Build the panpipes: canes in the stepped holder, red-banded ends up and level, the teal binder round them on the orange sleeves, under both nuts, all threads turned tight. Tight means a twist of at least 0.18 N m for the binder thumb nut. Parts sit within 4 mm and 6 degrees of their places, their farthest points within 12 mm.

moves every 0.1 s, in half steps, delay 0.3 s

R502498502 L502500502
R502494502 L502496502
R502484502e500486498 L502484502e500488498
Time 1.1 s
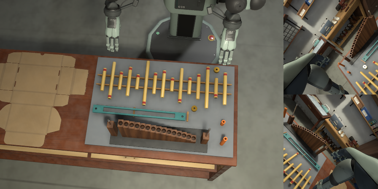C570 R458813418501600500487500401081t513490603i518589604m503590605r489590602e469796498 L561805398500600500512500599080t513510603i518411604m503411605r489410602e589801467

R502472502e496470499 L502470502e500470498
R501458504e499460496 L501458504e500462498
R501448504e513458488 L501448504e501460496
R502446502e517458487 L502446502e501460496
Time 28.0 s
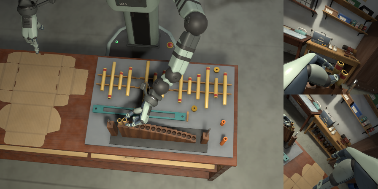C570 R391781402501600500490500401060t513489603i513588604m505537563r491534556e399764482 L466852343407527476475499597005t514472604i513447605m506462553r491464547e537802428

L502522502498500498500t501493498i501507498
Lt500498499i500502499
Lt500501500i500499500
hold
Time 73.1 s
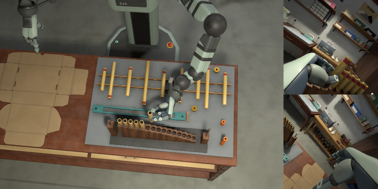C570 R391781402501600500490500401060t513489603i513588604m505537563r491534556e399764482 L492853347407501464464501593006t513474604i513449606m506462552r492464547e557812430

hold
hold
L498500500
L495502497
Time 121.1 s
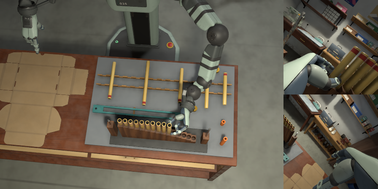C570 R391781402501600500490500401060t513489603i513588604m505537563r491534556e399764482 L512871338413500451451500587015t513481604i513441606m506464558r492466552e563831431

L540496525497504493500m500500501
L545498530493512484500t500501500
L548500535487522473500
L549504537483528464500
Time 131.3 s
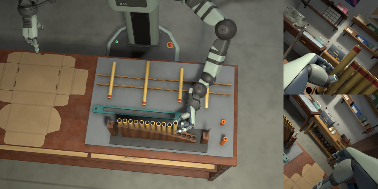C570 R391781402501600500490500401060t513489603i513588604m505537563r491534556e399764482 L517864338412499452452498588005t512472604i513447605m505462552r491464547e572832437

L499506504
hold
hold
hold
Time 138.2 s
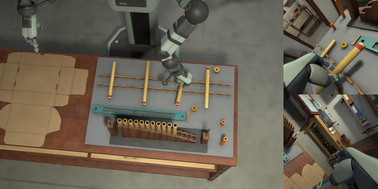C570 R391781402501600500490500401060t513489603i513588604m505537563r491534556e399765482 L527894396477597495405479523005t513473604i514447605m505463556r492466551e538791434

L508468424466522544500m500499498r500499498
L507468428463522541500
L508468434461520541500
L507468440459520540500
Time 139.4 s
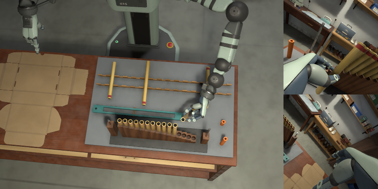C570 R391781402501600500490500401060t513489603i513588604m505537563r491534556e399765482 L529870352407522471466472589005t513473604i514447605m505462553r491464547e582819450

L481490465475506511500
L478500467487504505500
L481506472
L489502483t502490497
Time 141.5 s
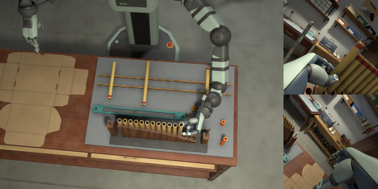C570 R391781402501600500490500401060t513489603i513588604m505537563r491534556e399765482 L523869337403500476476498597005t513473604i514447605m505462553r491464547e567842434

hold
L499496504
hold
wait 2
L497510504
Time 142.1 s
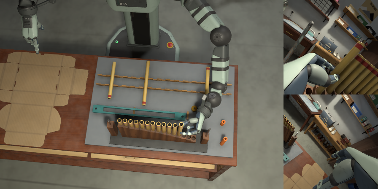C570 R391781402501600500490500401060t513489603i513588604m505537563r491534556e399765482 L523869337403500476476498597005t513473604i514447605m505462553r491464547e568841435

L497522504
L497524504
L498520502498500498500t501493498i500507498
L497512504t500498499i500502499
L499502504t500501500i500499500
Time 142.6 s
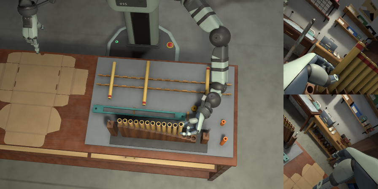C570 R391781402501600500490500401060t513489603i513588604m505537563r491534556e399765482 L523871338403500476476498597005t513473604i514447605m505462553r491464547e567843434

hold
Lt500501500i500499500
Lt500501500
Lt500503500i500497500
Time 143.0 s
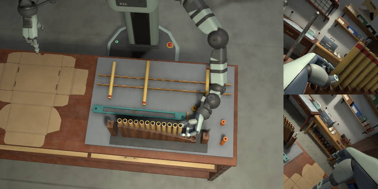C570 R391781402501600500490500401060t513489603i513588604m505537563r491534556e399765482 L523875337403501476476499597007t513474604i513446605m505462553r491464547e566846434

Lt500505500i500496500m500501503r500501502
Lm500501506r500501504
Lm500502506r500500505
L501496504m500500506r500501505
L519494508t499504500i499497500m500500504r500501504
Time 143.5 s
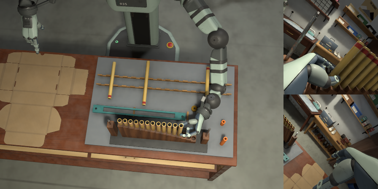C570 R391781402501600500490500401060t513489603i513588604m505537563r491534556e399765482 L523875337403501476476499597011t513477605i513443605m505462553r491464547e566846434

L536492514498502498500r500501503
L539486531492512490500t500503500r500501502
L529478547484524480500i500499500m500500501
L523470556475532472500r500500501
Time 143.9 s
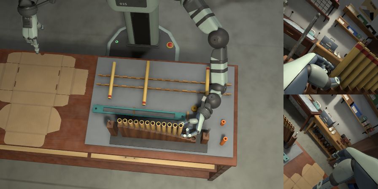C570 R391781402501600500490500401060t513489603i513588604m505537563r491534556e399765482 L525874338403501476476499597015t513480605i513441605m506463561r491466553e566846434

L519466563470536467500
L517464563469538463500
L517462563469540463500
L518462561469540465500
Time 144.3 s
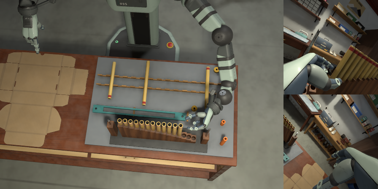C570 R391781402501600500490500401060t513489603i513588604m505537563r491534556e399765482 L532871347401512490492513599019t513483604i513438605m506463562r491466555e570845437

L518464561469540465500
L516466559470538467500
L513468554474536470500
L510474541480528477500
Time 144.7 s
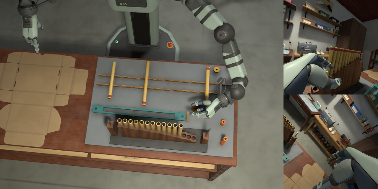C570 R391781402501600500490500401060t513489603i513588604m505537563r491534556e399765482 L537864360409539512526533591019t513483604i513438605m506463562r491466556e572843438

L504482528487518485500
L499492516493510492500
hold
L497498504
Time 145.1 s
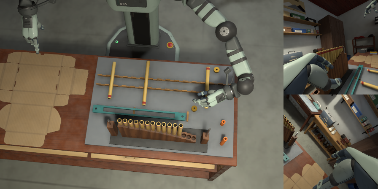C570 R391781402501600500490500401060t513489603i513588604m505537563r491534556e399765482 L541859371424561524555540573019t513483604i513438605m506463562r491466556e573839439

hold
hold
B500505500
B500515500
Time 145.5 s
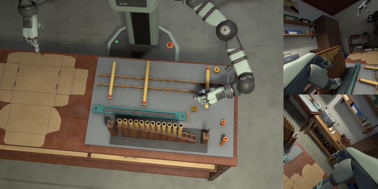C570 R391781402501600500490500401060t513489603i513588604m505537563r491534556e399765482 L542858373428564525560540569019t513483604i513438605m506463562r491466556e574838439

B500526500
B500536500
B499544500
B499551499
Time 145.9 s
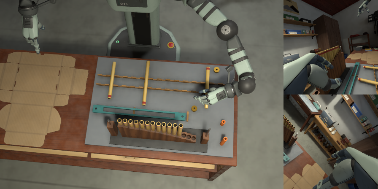C570 R392781402501600500490500401060t513489603i513588604m505537563r491534556e402765482 L543858373428565525560540569019t513483604i513438605m506463562r491466556e577838439

B500555499
B500558500
B499559500
B499559499
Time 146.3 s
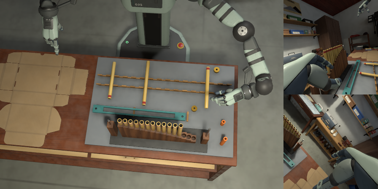C570 R412781400501600500490500401060t513489603i513588604m505537563r491534556e420765480 L563858371428564525560540569019t513483604i513438605m506463562r491466556e595838437

B500556499
B500552500
B499545500
B499537500
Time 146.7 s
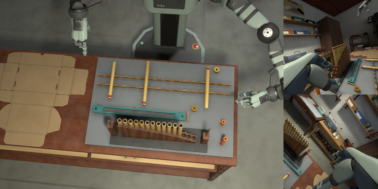C570 R438781398501600500490500401060t513489603i513588604m505537563r491534556e446765478 L589858368428564525560540569019t513483604i513438605m506463562r491466556e621838435

B500528500
B500518500
B500507500
hold
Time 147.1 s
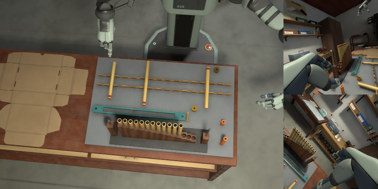C570 R459781396501600500489500401060t513489603i513588604m505537563r491534556e466765476 L609858366427564526560541569019t513483604i513438605m506463562r491466556e641838433

hold
hold
hold
hold
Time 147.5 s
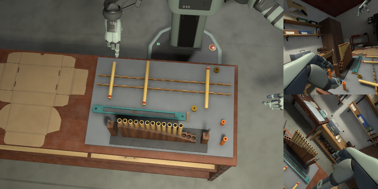C570 R463781395501600500490500401060t513489603i513588604m505537563r491534556e471765476 L614858366428564525560540569019t513483604i513438605m506463562r491466556e645838432

hold
hold
hold
R492514500502492498500t500503501i500497501
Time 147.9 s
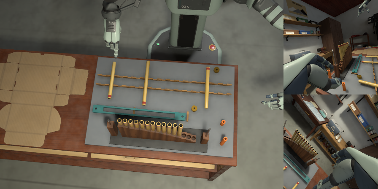C570 R463781395501600500490500401060t513489603i513588604m505537563r491534556e471765476 L613858366428564525560540569019t513483604i513438605m506463562r491466556e645838432

R489534496507482495500t500506501i500493501e474508499
R479558492509472494500t500509501i500490501e456516495
R471578490512464492500t500511501i500490500
R464598495514454491500t500511500i500493499
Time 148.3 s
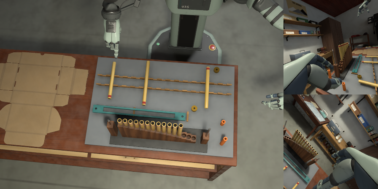C570 R462782395501600501492501400059t513490603i513587605m505537563r491534556e470765476 L613858366428564525560540569019t513483604i513438605m506463562r491466556e645838432

R463612502514448493500t500511500i500494499
R464618515509446494500t500510500i500492500
R466618526505446495500t500511500i500490500e425554496
R469616532503448495500t500509500i500490500
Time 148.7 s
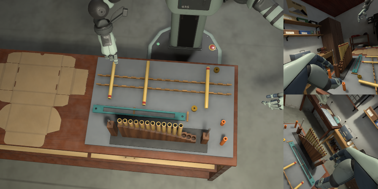C570 R457799393505599511519510402041t513502605i513574606m505537563r491534556e458770474 L613858366428564525560540569019t513483604i513438605m506463562r491466556e645838432

R472616537501450496500t500507500i500496500
R475616542499452496500t500502500i500497500
R478616544497452495500t500499500
R480614545495454495500t500504499i500493499m500500499r500500499
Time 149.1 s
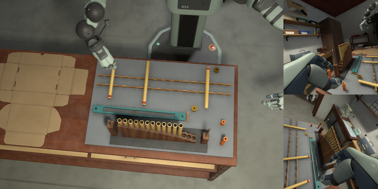C570 R450825398503598518557513419024t513514605i513564606m505537562r491534556e442782474 L613858366428564525560540569019t513483604i513438605m506463562r491466556e646838432

R484614546493458494500t500501500i500499500m500499500
R486614548491458494500t500501500
R488616549489460494500m500500501e468554506
R490614549489460496500e473552502
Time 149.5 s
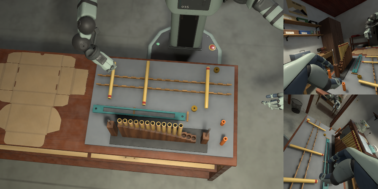C570 R445851407500599516583509444019t513517605i513560605m505537562r491534556e431792478 L613858366428564525560540569019t513483604i513438605m506463562r491466556e646838432

R490612545486462497500e482540498
R494600538486470497500e489532496
R498582528488478498500
R499562514492488498500
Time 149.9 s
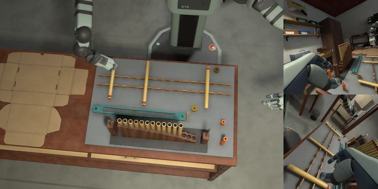C570 R443877416500600508596502472018t513518605i513561606m505536563r491534555e424803480 L613858366428564525560540569019t513483604i513438605m506463562r491466556e645838432

R501544506
R500522502
hold
hold
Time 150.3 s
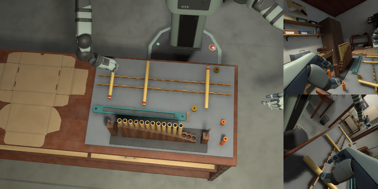C570 R442896422501600500599499489018t513518605i513561606m505537563r491534555e422810479 L613858366428564525560540569019t513483604i513438605m506463562r491466556e645838432

hold
hold
hold
hold
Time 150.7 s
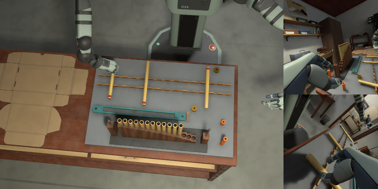C570 R442899422501600500599499489018t513518605i513561606m505537563r491534555e422811479 L613858366428564525560540569019t513483604i513438605m506463562r491466556e645838432

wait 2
R501512504
R504528503500498502500
R504534503
R502528500t500503500i500498500
R502516502t500506500i500494500
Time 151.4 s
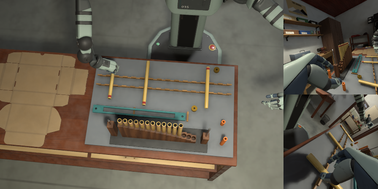C570 R442901422501600500599499489018t513518605i513561606m505537563r491534555e422811478 L613858366428564525560540569019t513483604i513438605m506463562r491466556e645838432

hold
Rt500505500i500494500
Rt500505500i500494500
Ri500494500
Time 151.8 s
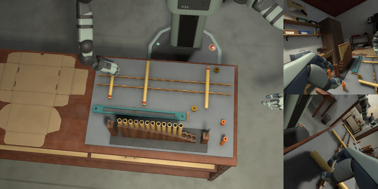C570 R442906422500600500599499490013t513521605i513557606m505537563r491534555e422814476 L613858366428564525560540569019t513483604i513438605m506463562r491466556e645838432

Rt499500500i500493500
Rt500504498i501495498m500500499
Rt500509497i501492496m500500497r500501498
Rt501512496i501492496r500500497
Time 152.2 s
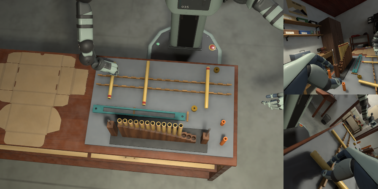C570 R442906422501600500599499490007t513525605i513552606m505537563r491534555e422814476 L613858366428564525560540569019t513483604i513438605m506463562r491466556e645838432

R500496502t501511497m500500497
R500480502m500500497r500500498
R504464501r500500498
R517458487494502507500m500500497r500500498
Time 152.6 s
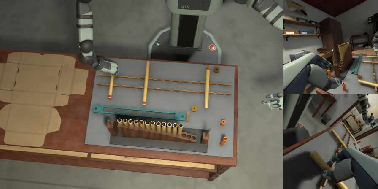C570 R442906422500600500599499490006t513525604i513551605m505537560r491534553e422814476 L613858366428564525560540569019t513483604i513438605m506463562r491466556e645838432

R533462470489502514500
R554466448479502520500m500500497r500501498
R572470431470504524500e512482480
R583472426464506525500e517482469
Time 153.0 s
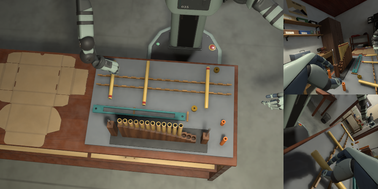C570 R445899420497600497599503489006t513525604i513551605m505537557r491534551e422811478 L613858366428564525560540569019t513483604i513438605m506463562r491466556e645838432

R589474425461506522500m500500498r500501498e526478456
R592474423459506522500e537476442
R591476425457506520500
R591478427455506517500
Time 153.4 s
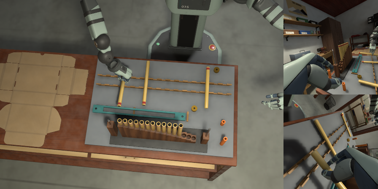C570 R460892404479595475597518483006t513525604i513551605m505537555r491535549e425806474 L613858366428564525560540569019t513483604i513438605m506463562r491466556e645838432

R590480431456508515500
R592480434456508513500
R592480434454508513500
R592480434450510514500e595510416
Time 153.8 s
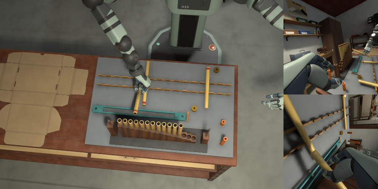C570 R479887386464578449593524471006t513525604i513551605m505537553r491536547e435801460 L613858366428564525560540569019t513483604i513438605m506463562r491466556e645838432

R594478434450512514500e607522418
R593478436450514512500e618534425
R591478437450516512500e622552434
R584478442455520511500e616572445
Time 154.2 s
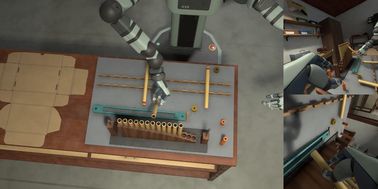C570 R500882370452552429587522457006t513525604i513551605m505537553r491536547e453800443 L613858366428564525560540569019t513483604i513438605m506463562r491466556e645838432

R576478449461522510500e603584458
R565480454467524509500
R553484460474526509500
R544488466478528506500
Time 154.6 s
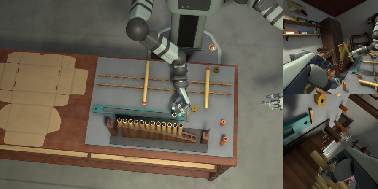C570 R519876356439522424579511440006t513525604i513551605m505537553r491536547e479810428 L614858366428564525560540569019t513483604i513438605m506463562r491466556e645838432

R534490473483528505500
R517494469487522503500
R499500465491514502500e545528510
R489504465e517520506
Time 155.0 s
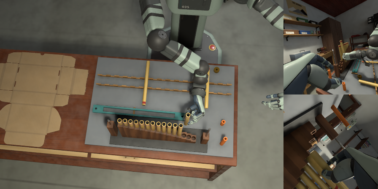C570 R530873347424505436565503424006t513525604i513551605m505537553r491536547e499827425 L613858366428564525560540569019t513483604i513438605m506463562r491466556e645838432

R484504470e504512501
R489502483
R495498497
hold
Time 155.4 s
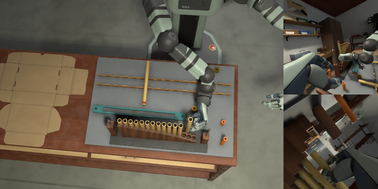C570 R530874340418501443557500418006t513525604i513551605m505537553r491536547e509834426 L613858366428564525560540569019t513483604i513438605m506463562r491466556e645838432

hold
hold
hold
R495498503
R495498505
